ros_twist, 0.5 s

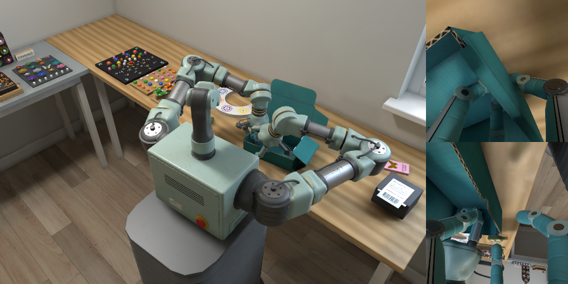R 389 26 104, 21 49 -85, -81 57 13, 64, tips 0 -40 146, 35 20 146, -35 19 147. L 477 96 26, 0 1 -100, -6 100 1, 12, tips 0 29 145, 4 -4 146, -6 -4 146. Base. Camera -520 -487 1032, 58 48 -66, 62 -78 -3

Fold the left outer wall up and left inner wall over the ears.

right_twist: {linear: {x: 0.000, y: 0.000, z: 0.000}, angular: {x: 0.00, y: 0.00, z: 0.00}}
right_gripper: {position: 0.064}
right_thumb: {thumb_x: 0.000, thumb_y: 0.000, thumb_z: 0.000}
right_index: {index_x: 0.000, index_y: 0.000, index_z: 0.000}
right_middle: {middle_x: 0.000, middle_y: 0.000, middle_z: 0.000}
left_twist: {linear: {x: -0.001, y: 0.005, z: -0.001}, angular: {x: 0.00, y: 0.00, z: 0.00}}
left_gripper: {position: 0.015}
left_thumb: {thumb_x: 0.000, thumb_y: 0.043, thumb_z: 0.014}
left_index: {index_x: 0.055, index_y: -0.034, index_z: 0.047}
left_middle: {middle_x: -0.056, middle_y: -0.034, middle_z: 0.046}
cmd_vel: {linear: {x: 0.000, y: 0.000}, angular: {z: 0.000}}
